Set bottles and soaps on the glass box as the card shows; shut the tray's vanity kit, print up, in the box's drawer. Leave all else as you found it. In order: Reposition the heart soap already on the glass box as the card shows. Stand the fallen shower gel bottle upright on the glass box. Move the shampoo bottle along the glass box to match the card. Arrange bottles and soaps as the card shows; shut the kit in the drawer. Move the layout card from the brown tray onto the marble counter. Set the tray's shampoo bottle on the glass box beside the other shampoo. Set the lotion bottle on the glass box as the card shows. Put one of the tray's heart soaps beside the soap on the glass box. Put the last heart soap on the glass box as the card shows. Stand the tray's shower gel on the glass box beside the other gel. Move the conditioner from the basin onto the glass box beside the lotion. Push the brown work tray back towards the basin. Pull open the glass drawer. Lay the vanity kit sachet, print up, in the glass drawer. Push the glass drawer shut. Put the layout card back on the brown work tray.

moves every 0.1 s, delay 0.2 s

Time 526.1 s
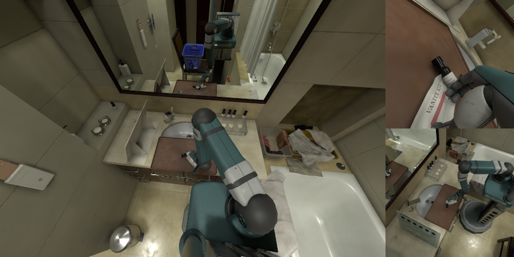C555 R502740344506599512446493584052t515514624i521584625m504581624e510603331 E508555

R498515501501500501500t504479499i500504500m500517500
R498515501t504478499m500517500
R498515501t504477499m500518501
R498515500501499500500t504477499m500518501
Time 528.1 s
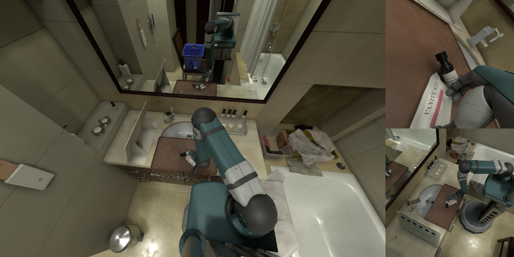C555 R501740345506599509446496584060t515509624i520585626m504585625e510601331 E508555

Rt501477497i501524496m501524498
Rt501476496i501525495m501512498
R499516500t501474494i501527494m501502499
Rt501488498i501512498m500503499
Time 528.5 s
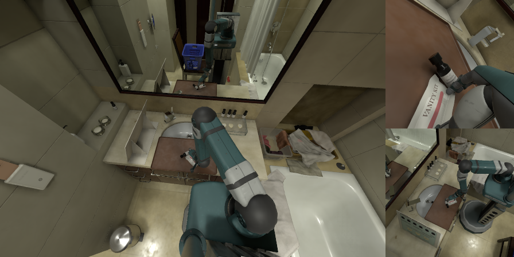C555 R501739346507599509446496584076t515507626i521587627m504609624e510601331 E508555

Rt501498499i500502499m500497501
Rt502509500i500494499m500494502
Rt502515500i499491499m501491502
Rt502512500i499494499m501492502
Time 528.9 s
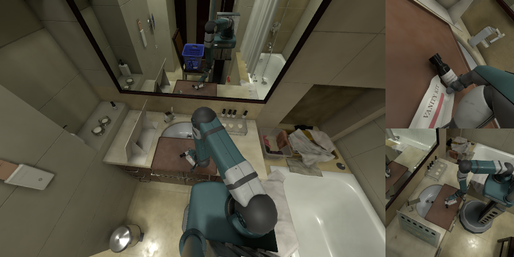C555 R500740346507599509446496584075t514506625i522586626m503608624e510601331 E508555

Rt502508500m501494501
Rm501495501
Rt501506500i500498500m501497500
Rt502505500i500499500
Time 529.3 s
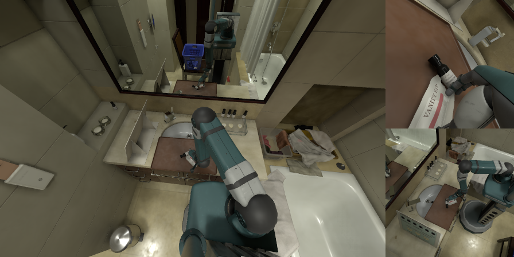C555 R500740345507599509446496584069t514507624i521582625m503600626e510601331 E508555

hold
R499515501502500501500t502503501i500502500
Rt502501501i500505500m501495500
Rt502487501i500518501m501503500
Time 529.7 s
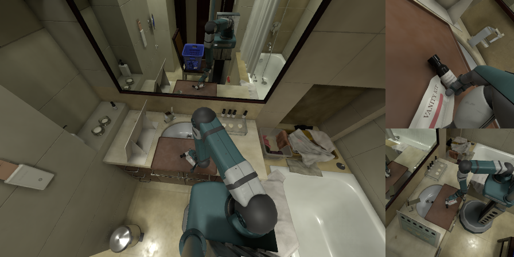C555 R500740346506599509446496584069t513506624i521582626m504599625e510601331 E508555

R500515502t502490501m501492500
R500515502501500501500t502483499i500522498m500505500
Rt502481497i500523495
R500516501t503472493i500533490m501514499
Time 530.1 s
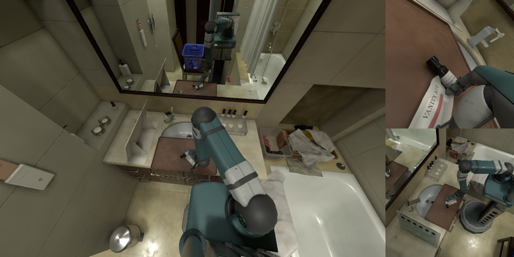C555 R500739346506599509447496584071t513505627i521585629m504598626e510601331 E508555

Rt504470491i500536488m501512498
Rt504467489i500537486m501510498
R500516500502500501500t505465487i500537484m501506498
Rt505462486i500538483
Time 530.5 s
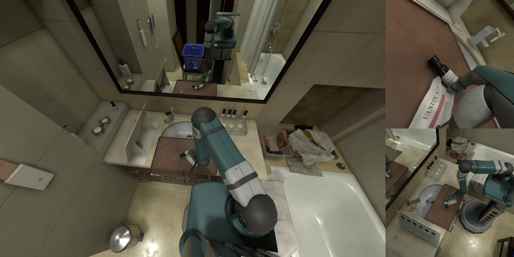C555 R500740346507599508446497584082t514504626i521592628m503610624e510600331 E508555

Rt505462484i500537481m502500500
R501515498t506460483i501538480m502498501
Rt506459481i501538479m503496501
Rt507457479i501538478m503494501
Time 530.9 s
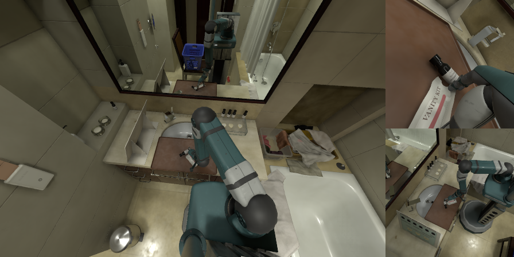C555 R500740347506599508446497584092t514499626i521599626m503614623e510601330 E508555

Rt507456478m503494502
Rt507455477i501538478m503494502
Rt508455477m503495502
Rm503495501
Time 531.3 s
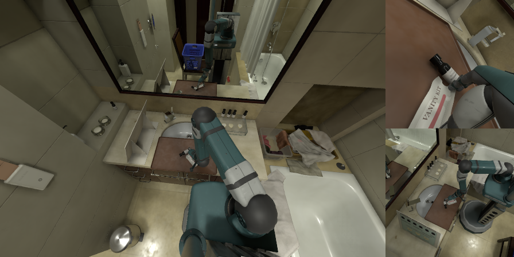C555 R500740347506599508446496584092t514497625i521599626m504609625e510601330 E508555

Rt509457477i501539477
Rt509460479i501537479m502493501
R501516498t509456477i501540476m503500499
R501517499t510457477i501539477m503499499
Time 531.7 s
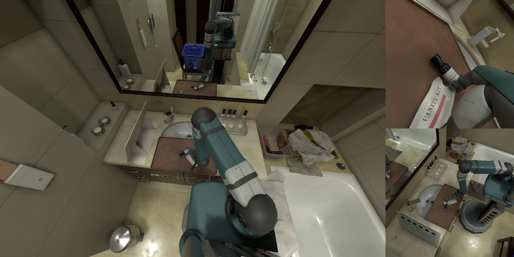C555 R500740347506599509446496584091t514495625i521599626m504604625e510601330 E508555

R501518499t510455475i501541475m503508497
R500518500501500501500t512462479i500537478m502505498
R499513502t503487491i499505496m501512498
R499514502t501488491i499485512m500514499
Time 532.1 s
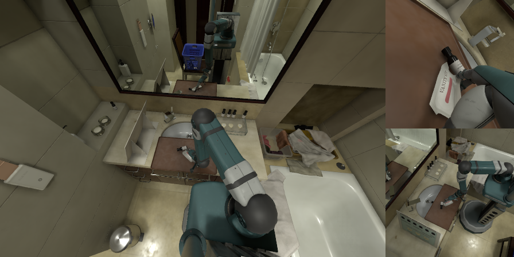C555 R500742346505599511446494584096t523470615i522637604m506602622e510604331 E508555

R499516501t499489491i500482512m500521495
R499516502t497493491i500485509m500524494
R499516502t497493492i500491504m499525494
R500515500498500499500t496496494m499518495
